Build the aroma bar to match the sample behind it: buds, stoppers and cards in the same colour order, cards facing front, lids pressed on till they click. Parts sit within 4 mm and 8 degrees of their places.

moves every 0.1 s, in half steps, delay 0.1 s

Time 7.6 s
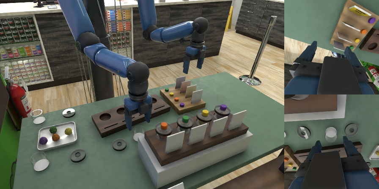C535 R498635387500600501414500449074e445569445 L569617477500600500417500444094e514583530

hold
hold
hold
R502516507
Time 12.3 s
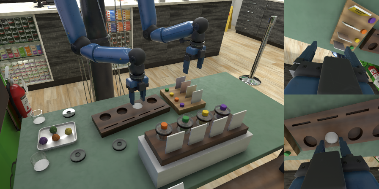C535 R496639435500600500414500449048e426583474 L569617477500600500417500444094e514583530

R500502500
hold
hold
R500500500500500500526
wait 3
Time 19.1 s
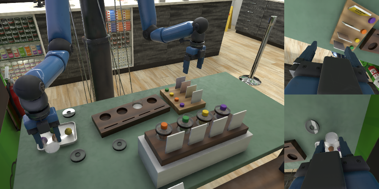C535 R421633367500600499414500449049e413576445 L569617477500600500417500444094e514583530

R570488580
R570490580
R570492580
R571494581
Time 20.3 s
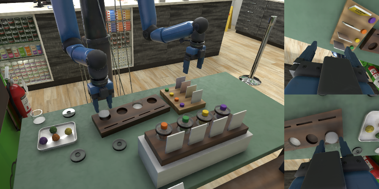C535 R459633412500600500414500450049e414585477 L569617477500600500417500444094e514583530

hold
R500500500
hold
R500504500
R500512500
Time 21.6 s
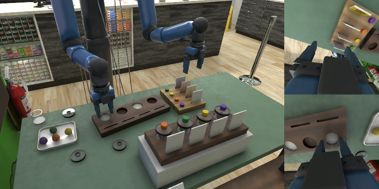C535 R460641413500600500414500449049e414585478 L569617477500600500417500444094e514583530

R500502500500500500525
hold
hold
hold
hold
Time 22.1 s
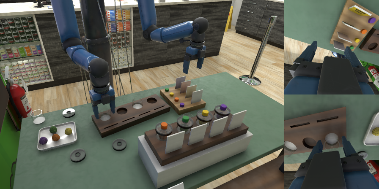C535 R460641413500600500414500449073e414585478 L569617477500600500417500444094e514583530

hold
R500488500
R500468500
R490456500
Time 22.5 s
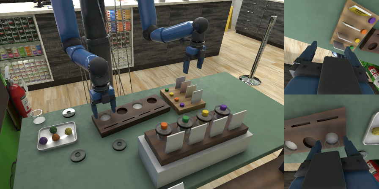C535 R460639413500600500414500449074e414585478 L569617477500600500417500444094e514583530

R474458500
R449466501
R422472500
R400482501
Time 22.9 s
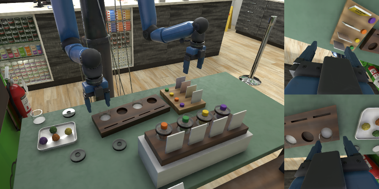C535 R451631412501600500414501449074e412585480 L569617477500600500417500444094e514583530

R392490499
R389496500500500503500
R386500500
R386502500
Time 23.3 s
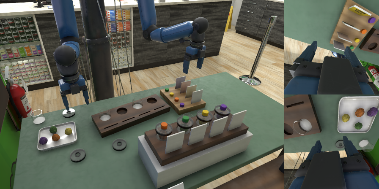C535 R428629412501600500414501449074e409585488 L569617477500600500417500444094e514583530

R387504498
R387506498
R389508500
R392512499
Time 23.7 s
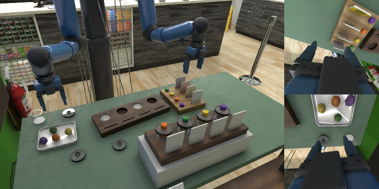C535 R403630412501600500414501449074e411585491 L569617477500600500417500444094e514583530

R397518499
R418524497
R447530499
R473524499
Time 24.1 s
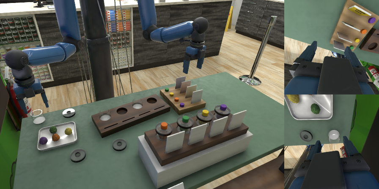C535 R384634412501600500414501450074e412585486 L569617477500600500417500444094e514583530

R490512500
hold
hold
R501516506
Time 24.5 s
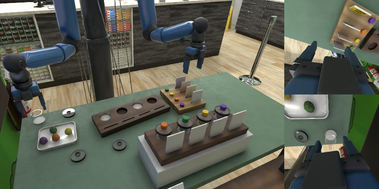C535 R382636412500600500414500449074e412585486 L569617477500600500417500444094e514583530

R503532510
R502536507
R502528501
R500516500
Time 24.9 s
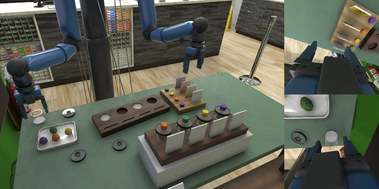C535 R382643413500600500414500449074e412585487 L569617477500600500417500444094e514583530

hold
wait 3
R500500500500500500460
R500500500500500500460
R500498500500500500460
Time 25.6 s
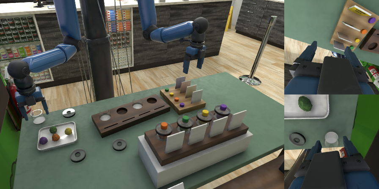C535 R382644413500600500414500449074e412585487 L569617477500600500417500444094e514583530

hold
R500500500500500500460
R500500500500500500460
R500500500500500500490
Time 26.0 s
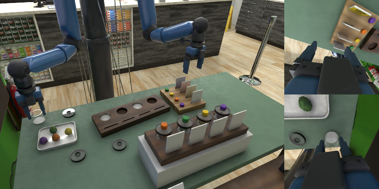C535 R382644413500600500414500450049e412585487 L569617477500600500417500444094e514583530

R500500500500498500490
R502498501500498500490
R504482501
R510464500
R530456501
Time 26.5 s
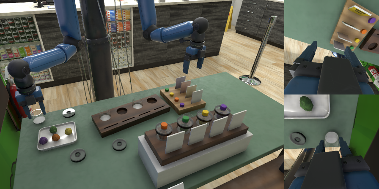C535 R382642413499600500414500449049e412585487 L569617477500600500417500444094e514583530

R552458502
R576462503
R596468504
R603476507
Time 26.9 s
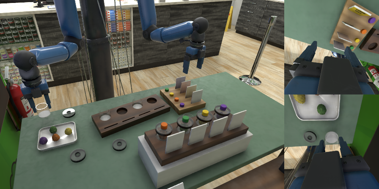C535 R393633414499600500414499449049e412585491 L569617477500600500417500444094e514583530

R603482507
R605486508
R607486509
R605486511
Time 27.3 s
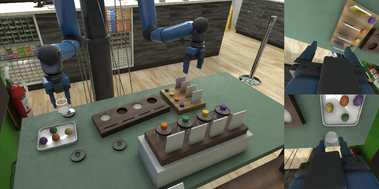C535 R416629415499600500414499449049e410584493 L569617477500600500417500444094e514583530

R604488513
R606488514
R605486515
R606488517
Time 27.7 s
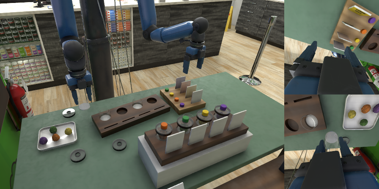C535 R442625419499600500414499449049e408585487 L569617477500600500417500444094e514583530

R606492517
R605498515
R602506516
R587520512
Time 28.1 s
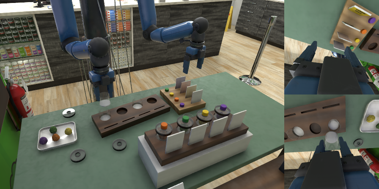C535 R465624422499600500414499449049e414585479 L569617477500600500417500444094e514583530

R565532508
R540538504
R520536500
R508522499
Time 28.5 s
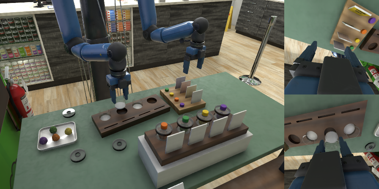C535 R477630424499600500414499449049e418584476 L569617477500600500417500444094e514583530

R501508498
hold
hold
R500508500
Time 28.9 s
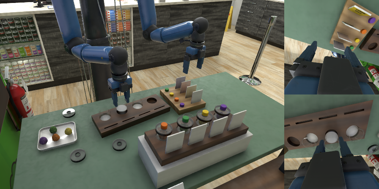C535 R477634424500600500414500449049e418584476 L569617477500600500417500444094e514583530

R501516498
R501522498
R501524498
R500522500
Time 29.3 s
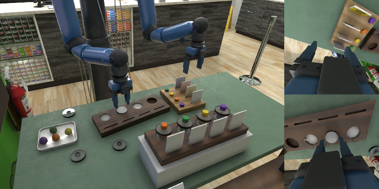C535 R478637424499600500414500449049e418584476 L569617477500600500417500444094e514583530

R499518502
R499510502
hold
hold
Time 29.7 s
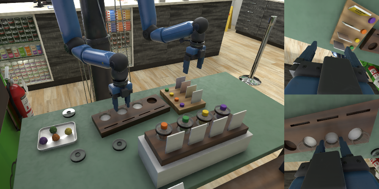C535 R478640424500600500414500449049e418584477 L569617477500600500417500444094e514583530

hold
R500504500500500500526
hold
hold
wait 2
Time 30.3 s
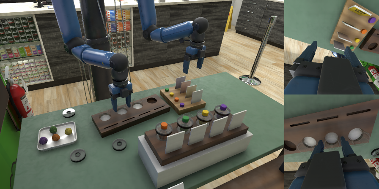C535 R478641424499600500414500449066e418584477 L569617477500600500417500444094e514583530

hold
R500488500
R499472502
R505464496
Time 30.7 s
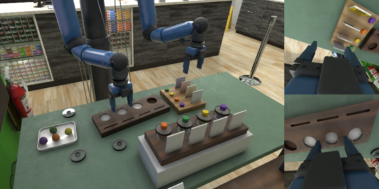C535 R478638424500600500414500449075e418584477 L569617477500600500417500444094e514583530

R513466490
R528470477
R545474462
R555480452
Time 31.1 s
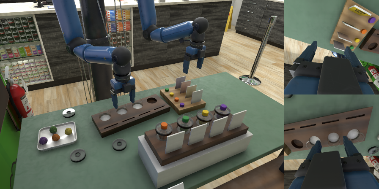C535 R482632420500600500414500449075e421584474 L569617477500600500417500444094e514583530

R559484450
R552488457
R540490468
R523494480
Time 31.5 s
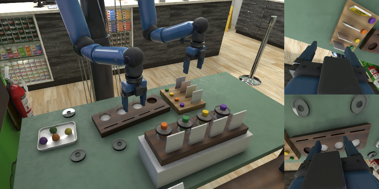C535 R494629410499600500414499449075e433580463 L569617477500600500417500444094e514583530

R509496492
R501498498
hold
hold
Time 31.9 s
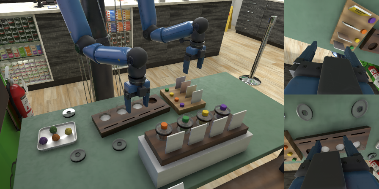C535 R496628408499600500414500449075e437578460 L569617477500600500417500444094e514583530

B501503500
B505514500
B511528500
B515541500
B518549501
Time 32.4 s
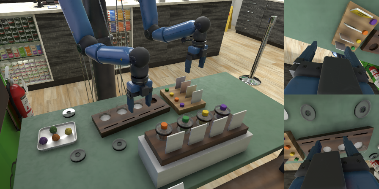C535 R501628409500600500414500449075e443578462 L573616478501600500417501444094e520583531

B519553501
B519551500
B516544500
B512532500
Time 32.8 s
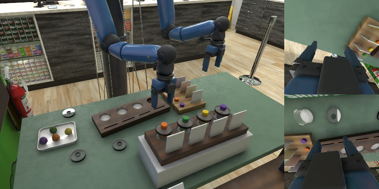C535 R527629416499600500414499449075e466578468 L600618485499600500417499444094e543583537

B507518500
hold
hold
hold
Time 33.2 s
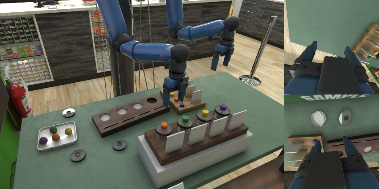C535 R536629418499600500414499449075e476578470 L609618487500600500417500444094e553583539

hold
hold
hold
hold
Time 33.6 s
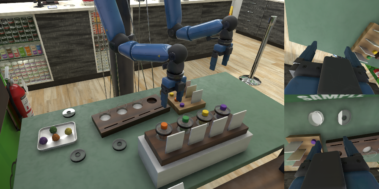C535 R535628418500600500414500449075e475578470 L608617486500600500417500444094e553583539

hold
hold
hold
R513502493
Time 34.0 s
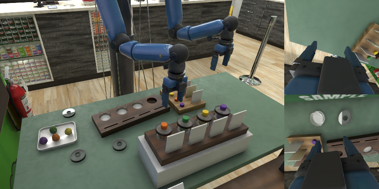C535 R535629418499600500414500449075e475578470 L608617487500600500417500444094e553583539

R532506485
R550510475
R557514469
R557518469
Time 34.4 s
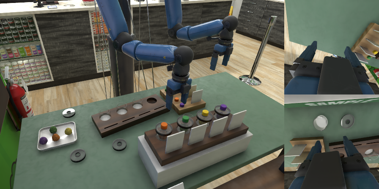C535 R541630415499600500414500449075e480575466 L608617487500600500417500444094e553583539

R549520472
R535522481
R521522489
R508514496
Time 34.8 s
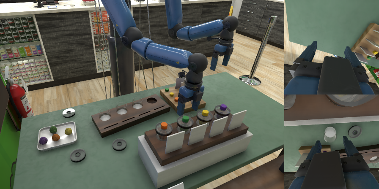C535 R552635409499600500414499449075e491568459 L608617486500600500417500444094e553583539

hold
hold
hold
R500518500
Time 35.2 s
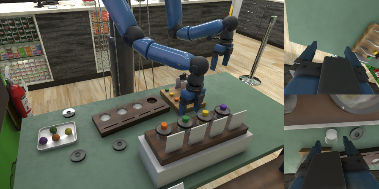C535 R553636408499600500414500449075e492567458 L608617487500600500417500444094e553583539

R501534498
R501536498
R498526499
R497514500
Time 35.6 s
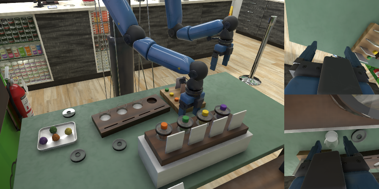C535 R553642408499600500414500449075e493566457 L608617487500600500417500444094e553583539

R500504500
hold
hold
R499500502500500500460
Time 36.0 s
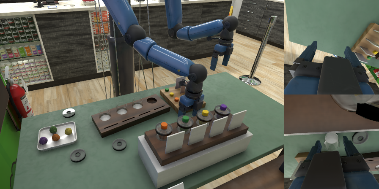C535 R553644408500600500414500449075e493565457 L608617487500600500417500444094e553583539

R499500502500500500460
R500500500500500500460
hold
R500498500500500500460
